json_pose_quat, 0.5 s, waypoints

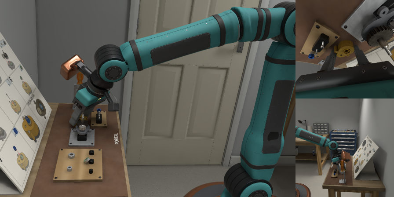R 676 -83 21, 36 -28 -89, 63 78 0, 51. Camera 691 760 433, -24 -90 -36, -97 22 11
{"arm": {"position": [0.676, -0.083, 0.021], "rotation": [0.222, 0.324, 0.916, -0.077], "gripper": 0.051}}

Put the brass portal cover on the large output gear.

{"arm": {"position": [0.675, -0.082, 0.041], "rotation": [0.229, 0.193, 0.953, -0.046], "gripper": 0.041}}
